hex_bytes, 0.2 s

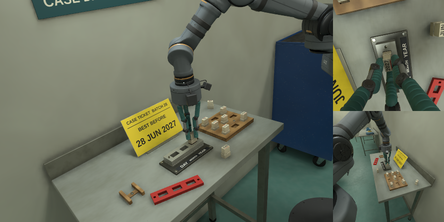R 23 460 741, 1 100 0, 95 -1 -31, 18. Base. Camera 529, -6 43 90, 99 15 0

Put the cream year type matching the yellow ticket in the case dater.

800802836800800800EEB800800800
